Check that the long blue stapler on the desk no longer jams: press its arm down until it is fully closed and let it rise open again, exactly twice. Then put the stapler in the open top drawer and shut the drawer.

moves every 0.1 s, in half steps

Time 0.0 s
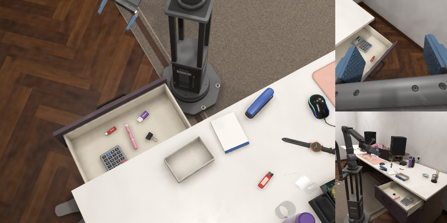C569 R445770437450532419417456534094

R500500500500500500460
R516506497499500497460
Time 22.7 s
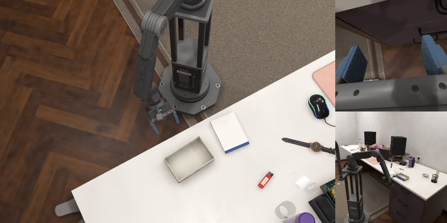C569 R484886385535571439412503453091

R467420565510498508500
R469420559507498509500
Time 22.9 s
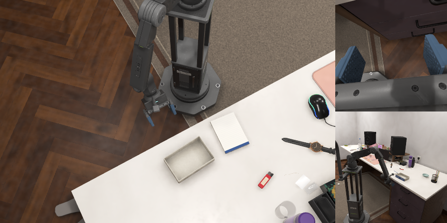C569 R480878391533574441412502452094

R476436544506498508500
R483456530504498508500
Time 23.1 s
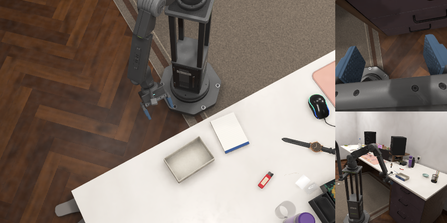C569 R478872396531576443412500452094

R492478516
hold
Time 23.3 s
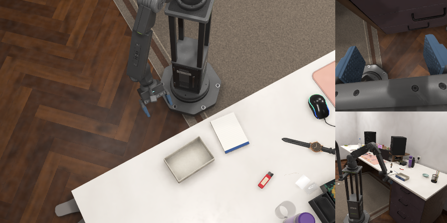C569 R477870397531577443413499452094

hold
hold
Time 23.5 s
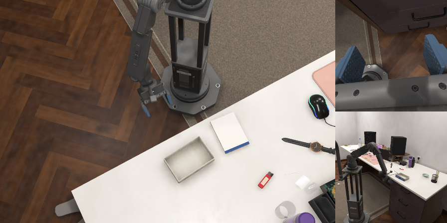C569 R477870397531577443413499452094

hold
hold
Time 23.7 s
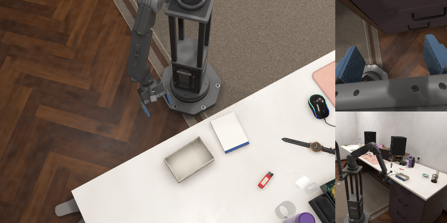C569 R477870397531577443413499452094

hold
hold
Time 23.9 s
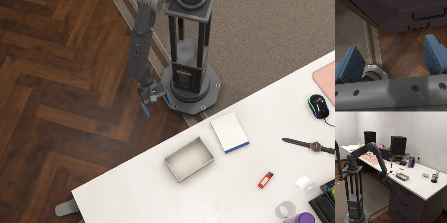C569 R477870397531577443413499452094

hold
hold
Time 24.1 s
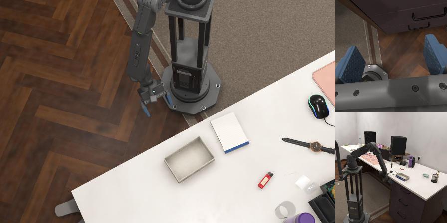C569 R477870397531577443413499452094

done
